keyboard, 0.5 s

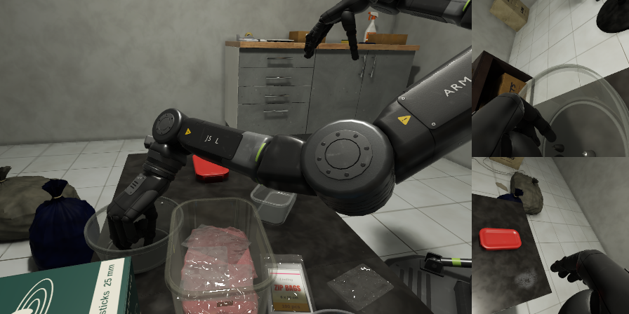R 240 27 739, 0 100 0, -84 0 53, 96, tips 15 -12 123, 21 106 124, 4 106 125, -13 107 122, -28 104 102. L -173 352 402, 11 98 -14, 79 0 61, 8, tips 15 -30 125, 15 -63 125, 6 -44 74, -10 -40 66, -21 -39 60. Camera 875, 1 39 92, 100 -2 0

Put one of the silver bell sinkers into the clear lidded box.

L> x8 thumb 0 -10 0 index 2 9 1
